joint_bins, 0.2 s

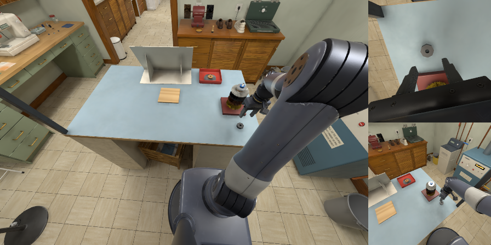R joints 24 28 92 4 61 -37, 447 -158 954, 1 6 -100, -19 98 5, 54. Torso joints 478. Base. Head 4 56. Camera 11 158 1492, 56 4 -83, 7 -100 0

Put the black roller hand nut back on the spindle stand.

125 136 138 119 110 106 124 128 128 128 128 128 128
